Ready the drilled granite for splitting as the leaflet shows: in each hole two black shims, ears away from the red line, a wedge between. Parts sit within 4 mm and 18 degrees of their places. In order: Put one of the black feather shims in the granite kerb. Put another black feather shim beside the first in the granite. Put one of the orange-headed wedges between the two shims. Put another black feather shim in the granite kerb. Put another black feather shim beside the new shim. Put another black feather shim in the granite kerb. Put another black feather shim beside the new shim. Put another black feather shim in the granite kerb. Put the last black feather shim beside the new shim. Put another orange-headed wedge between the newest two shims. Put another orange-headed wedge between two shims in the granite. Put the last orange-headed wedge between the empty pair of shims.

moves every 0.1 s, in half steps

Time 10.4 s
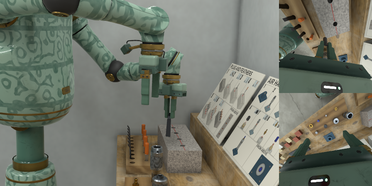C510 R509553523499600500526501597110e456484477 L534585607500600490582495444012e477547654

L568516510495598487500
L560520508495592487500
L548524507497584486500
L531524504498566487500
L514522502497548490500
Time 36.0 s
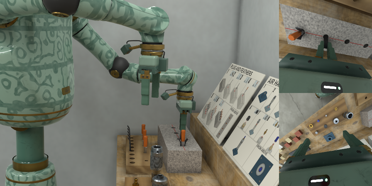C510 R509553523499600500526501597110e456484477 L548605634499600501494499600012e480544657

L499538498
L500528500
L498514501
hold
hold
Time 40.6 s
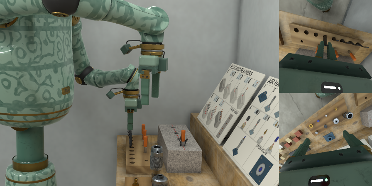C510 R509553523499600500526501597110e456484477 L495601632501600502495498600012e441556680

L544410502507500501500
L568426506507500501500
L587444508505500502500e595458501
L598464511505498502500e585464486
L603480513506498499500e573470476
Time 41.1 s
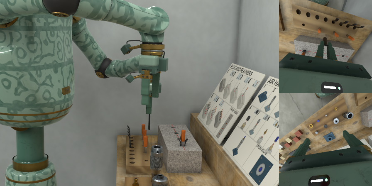C510 R509553523499600500526501597110e456484477 L513587634499600507494493600012e463547679

L602494511506500499500e563476466
L602504511505500497500
L594514508505500497500
L581520509505500497500
L556522505505500497500
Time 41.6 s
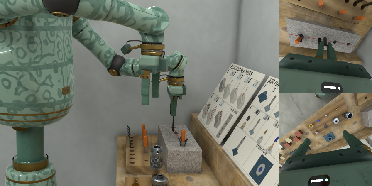C510 R510553523499600500526501597110e456484477 L537588636498599512494488599012e477543667

L533522503505500497500
L514514502
hold
L499500498
hold
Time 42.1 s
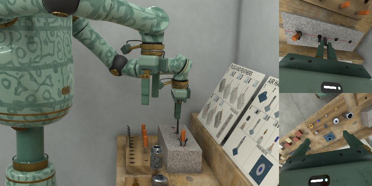C510 R509553523499600500526501597110e456484477 L542591637500599514493486599012e479543664

L500500496
L502506486
L501512475
L501514475
L499514480500502500500
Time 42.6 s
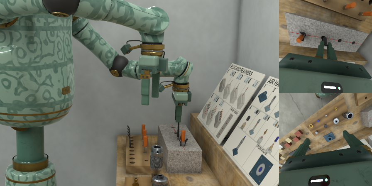C510 R509553523499600500526501597110e456484477 L543594632499599514493486599012e480543660

L499512489
L499508494
L500504496
L500504496
L498508501493500499500
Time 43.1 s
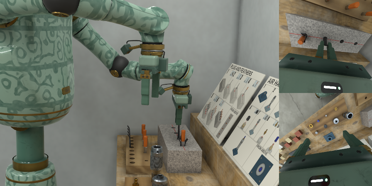C510 R509553523499600500526501597110e456484477 L543596631499599515494485599012e480543659

L496514506486500498500
L497526513479500499500
L497538513479500499500
L497546508487500500500
L499544503
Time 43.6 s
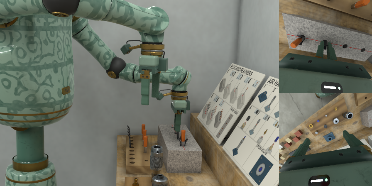C510 R509553523499600500526501597110e456484477 L542605633500600500494500600012e477545663

L498538501
L498528501
L498514501
L498504501
hold
hold
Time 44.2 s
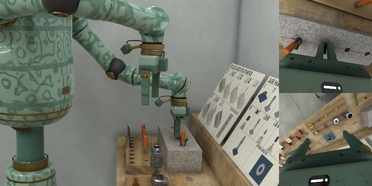C510 R509553523499600500526501597110e456484477 L542610633500600500494500600012e476546661

L498500501500500500518
hold
L500498500
hold
L500488500
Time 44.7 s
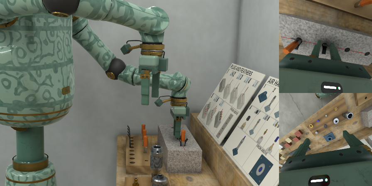C510 R509553523499600500526501597110e456484477 L542610633500600500494500600030e476546662

L500470500
L486456503
L457454508
L429464516
L409482519
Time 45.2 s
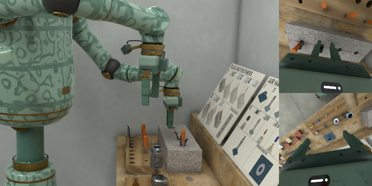C510 R509553523499600500526501597110e456484477 L532600636501600500494500600030e471547670

L401498521
L396508521
L398514520e427506555
L398518520e425502551
L403520520501502502500e430496547
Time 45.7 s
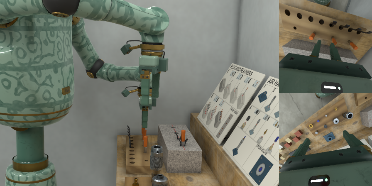C510 R509553523499600500526501597110e456484477 L507603641501600500494500600030e452549685

L413524519e435492540
L431526515
L454524510
L475518504
L489510501
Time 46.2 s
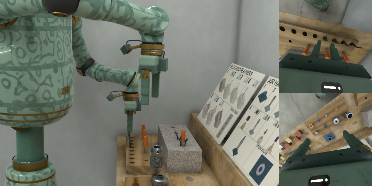C510 R509553523499600500526501597110e456484477 L494609643501600501495499600030e440548692

hold
hold
hold
L500518500
L500536500
L500538500
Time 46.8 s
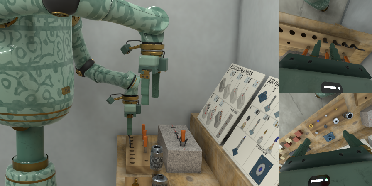C510 R509553523499600500526501597110e456484477 L494613643500600501495499600030e440549691

L500526500
L498512501
L497504499
hold
hold
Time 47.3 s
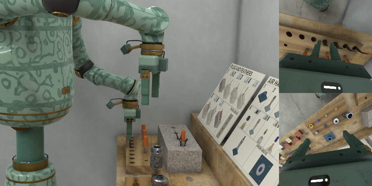C510 R509553523499600500526501597110e456484477 L493616643500600501495499600030e439550689

L501498502500500500470
hold
hold
hold
L499498498
L499486498
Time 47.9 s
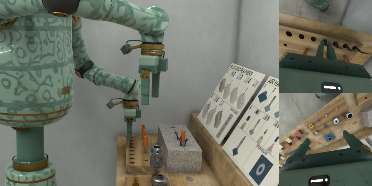C510 R509553523499600500526501597110e456484477 L494616643500600501495499600012e439550689

L500472500
L500456500
L500444500498504501500
L504436503498520501500
L507434505497540499500e522470527
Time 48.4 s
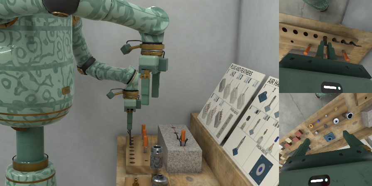C510 R509553523499600500526501597110e456484477 L494605643501600500501500600012e442545694

L518436509497564499500e526468525
L528440511497582499500e533466521
L542446512496594497500e539468516
L552454514496596497500e538476508
L559462515496598496500e537486497
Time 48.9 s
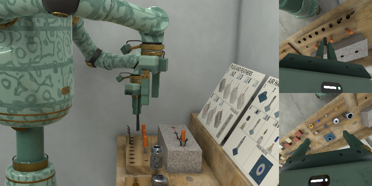C510 R509553523499600500526501597110e456484477 L502590646501600497567502574012e450537699

L565468514496600496500e535494489
L568478515496600493500e535502480
L572484513498598492500e537506475
L573490510497598490500e536510469
L574494509495598491500e537512463
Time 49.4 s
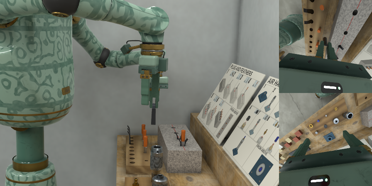C510 R509553523499600500526501597110e456484477 L520584650501600493600499493012e460538693

L574500509496598488500e537512459
L572504509496598488500e538512456
L568510506498598487500
L567516504497598486500
L560522503497594486500
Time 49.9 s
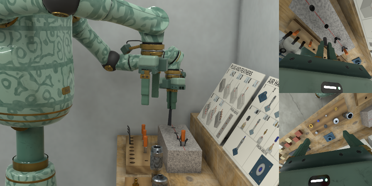C510 R509553523499600500526501597110e456484477 L539586652501599489557490418012e471540682

L548526502498584487500
L530524503499566489500
L516520501500548491500
L504512500499526494500
hold
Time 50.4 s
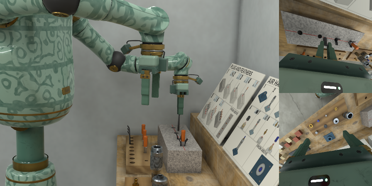C510 R510553523499600500526501597110e456484477 L547591652501599487508487401012e475540676

L498500501
hold
L499502503
L498506514
L497512524
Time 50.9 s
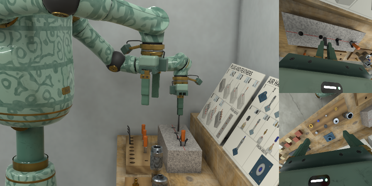C510 R509553523499600500526501597110e456484477 L547592654502599486507486401012e475540677

L496514527
L497514520
L499510512
L498506505
L498504505
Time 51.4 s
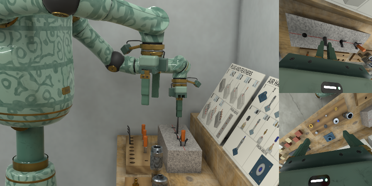C510 R509553523499600500526501597110e456484477 L546595658502599486506486401012e474540678

L500504504502502499500
L499508498507502501500
L501514493513500500500
L501526488520500499500
L501538488521500501500
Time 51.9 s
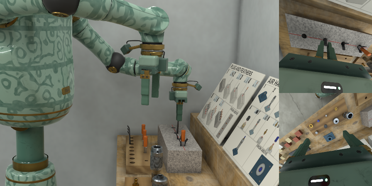C510 R509553523499600500526501597110e456484477 L546599657502600494506494400012e475541675

L500546491
L500546496504500500500
L499538498
L500526500
L500514500
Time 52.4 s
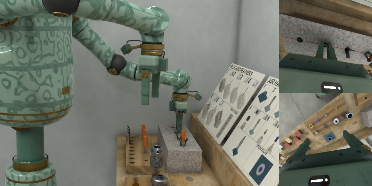C510 R509553523499600500526501597110e456484477 L547610656501600500506500400012e476543670

hold
hold
hold
L499500498500500500518
hold
hold
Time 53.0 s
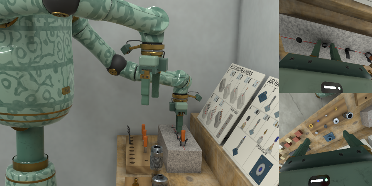C510 R509553523499600500526501597110e456484477 L547610656501600501506501400030e476543670

hold
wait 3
Le496506496
Le493514486
Le491520473
Le490520467
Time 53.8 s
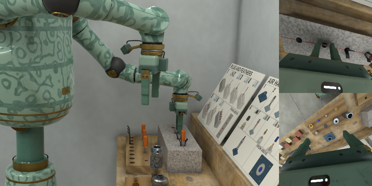C510 R509553523499600500526501597110e456484477 L547610656501600500506500400030e475545667

L498500501500500500500e491520464
Le494516467
hold
hold
hold
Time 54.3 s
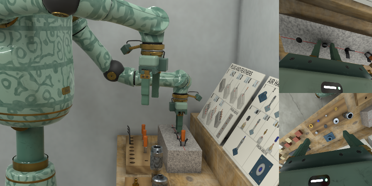C510 R509553523499600500526501597110e456484477 L547610656501600500506500400030e474548661

L498480501
L494458501
L467450501e468522507
L436456499
L410474499
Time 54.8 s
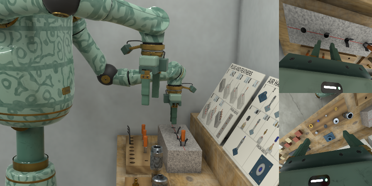C510 R510553523499600500526501597110e456484477 L538600655502600501506500400030e467553663

L394490500
L388504501e401538517
L387510499e399530513
L387518499e397522514
L392520499e400514515
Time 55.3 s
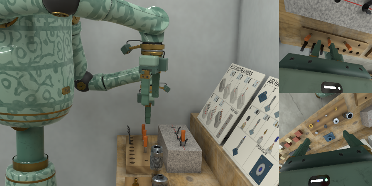C510 R509553523499600500526501597110e456484477 L510602655502600501506501400030e441561667

L401524499e406506514
L411528498499502503500e416500511
L436528499
L462524501
L484514499501500502500
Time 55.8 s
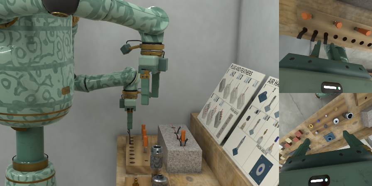C510 R509553523499600500526501597110e456484477 L493609655501600501505501400030e422562670

hold
hold
L498500501
L498504501
L498520501
L500534500
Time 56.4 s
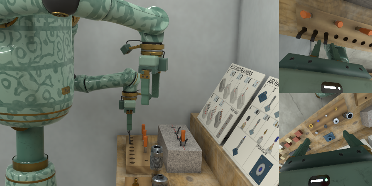C510 R509553523499600500526501597110e456484477 L493611655501600501505501400030e422562670

L500534500
L500526500
L498514501
hold
hold
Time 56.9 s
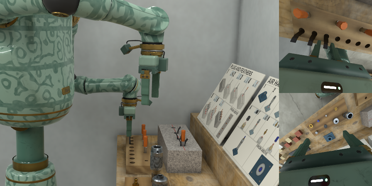C510 R509553523499600500526501597110e456484477 L493617655501600501505501400030e422561671

hold
L500498500500500500470
hold
hold
L500500500
L500490500e497502495
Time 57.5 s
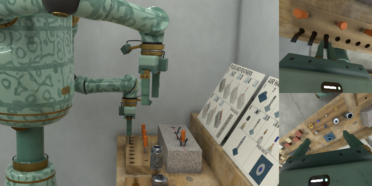C510 R509553523499600500526501597110e456484477 L493616655501600501505501400012e422561671

L500470500e497502495
L500446500e503502496
L502422499e512502496
L513410498503498501500e533502499
L534408501505498502500e566484538
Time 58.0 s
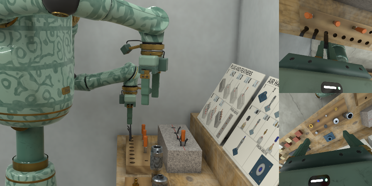C510 R509553523499600500526501597110e456484477 L494601655501600501505501400012e424562670

L558418504507500501500e601458581
L578434508507500501500e620436592
L589456508505500502500e620432569
L599470510505500502500e610438536
L604486510504498500500e593464493
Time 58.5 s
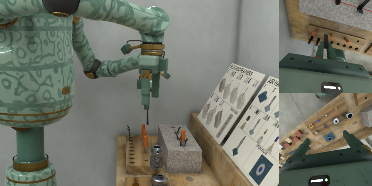C510 R510553524499600499526501597110e456484477 L514587656500600508505508400012e452548687

L606496509504498498500e580488459
L598508508505500497500e568498443
L589516507506500499500e561496442
L570522505506500499500
L547524503505500497500
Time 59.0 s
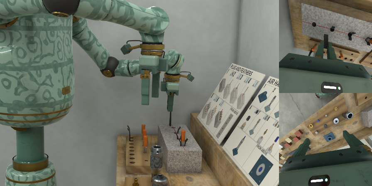C510 R510553523499600500526501597110e456484477 L537589659498599512506512401012e470545674

L526516503
hold
L502502499502500499500
hold
hold
